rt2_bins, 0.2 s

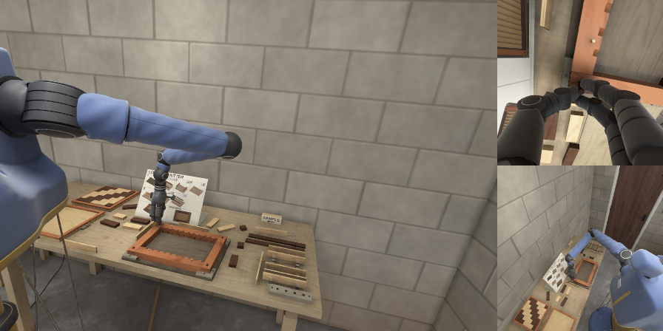R 555 -384 81, -5 7 -100, -98 21 6, 0, tips 0 -12 175, 15 10 178, -15 2 175. Base. Camera -637 -641 790, 94 -18 -29, -16 -98 9

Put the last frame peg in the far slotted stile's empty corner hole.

0 129 128 124 128 128 128 255 128 127 129 128 128 128 128 128 128 128 128 128
